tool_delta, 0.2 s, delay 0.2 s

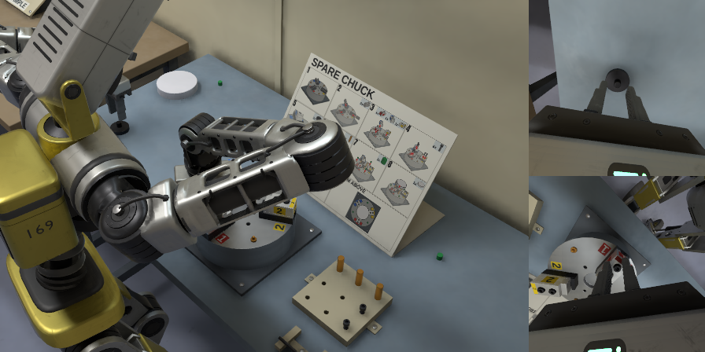R -120 890 852, 0 100 0, -99 0 -15, 19. L -402 974 1313, 0 100 0, 70 0 -72, 34. Base. Camera 1032, 0 68 74, 100 1 0

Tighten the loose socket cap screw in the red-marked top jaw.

R499503500500500562481 L500500500 B500500500
